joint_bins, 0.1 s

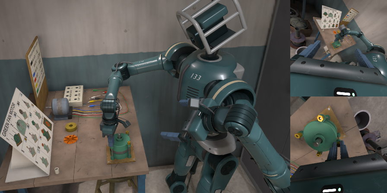R joints 73 26 -87 94 -106 87 -84, 456 -78 111, 1 0 -100, 48 88 0, 11. L joints 14 74 37 107 -47 90 -2, 346 343 505, 39 -81 -43, -72 -56 40, 110. Torso joints 497. Base. Camera 653 940 973, -29 -81 -51, -94 34 0

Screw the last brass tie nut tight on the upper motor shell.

125 128 132 128 126 130 170 16 128 128 128 128 128 128 128 255 128 128 128 128
